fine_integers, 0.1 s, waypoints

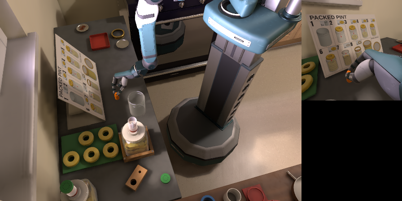R 552 -237 875, 64 22 -74, 31 -95 0, 0, tips 15 36 124, 16 57 125, 7 44 64. Base. Camera 868 432 1828, -36 -44 -82, -76 65 -2
55207,-23747,87452,-27839,-4468,-10869,28,1518,3552,12381,1588,5738,12536,660,4421,6381,0,0,0

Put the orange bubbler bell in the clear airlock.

56618,-19472,101787,-27435,-5594,-10683,44,1619,4446,12090,1725,4754,12219,659,4499,6249,22,1,5
